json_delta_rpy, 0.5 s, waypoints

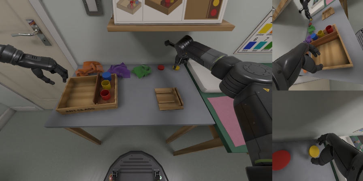R 747 -306 31, 0 0 -100, 77 -64 0, 61, tips 15 9 125, 23 85 126, 6 85 125, -10 40 66, -22 39 60. L 478 374 141, 0 0 -100, -42 91 0, 35, tips 15 -22 124, 24 -71 125, 6 -72 125, -10 -40 66, -22 -39 59. Base. Head 0 42. Camera 163 1 469, 62 0 -79, 0 -100 0

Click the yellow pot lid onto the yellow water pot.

{"right": {"position": {"x": -0.3, "y": -0.2, "z": -15.4}, "thumb": {"thumb_x": 0.1, "thumb_y": -0.3, "thumb_z": 0.0}, "index": {"index_x": 0.0, "index_y": 0.2, "index_z": 0.0}, "middle": {"middle_x": 0.0, "middle_y": 0.2, "middle_z": 0.0}, "little": {"little_x": 0.2, "little_y": -0.1, "little_z": 0.1}}, "left": {"position": {"x": 0.0, "y": -0.1, "z": 0.0}, "rotation": {"roll": 0.1, "pitch": 0.0, "yaw": 0.0}, "grip": 0.37, "thumb": {"thumb_x": 0.0, "thumb_y": 0.6, "thumb_z": 0.0}, "ring": {"ring_x": 0.0, "ring_y": 0.0, "ring_z": 0.2}, "little": {"little_x": 0.2, "little_y": -0.2, "little_z": -0.3}}, "base": {"forward": 0.0, "left": 0.1, "turn_left": 0.0}}
